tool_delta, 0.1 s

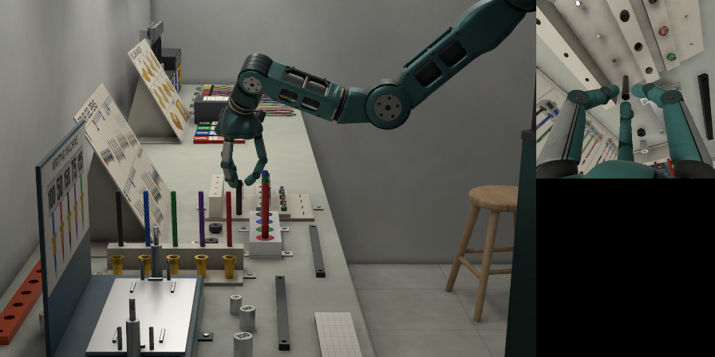R -58 477 1828, 0 100 0, 53 0 -85, 23, tips 0 -20 152, 17 10 152, -17 10 153. Base. Camera 564, 0 25 97, 100 -1 0

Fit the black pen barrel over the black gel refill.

R500500528500500500501t500500500i500500500m500500500 B500500500
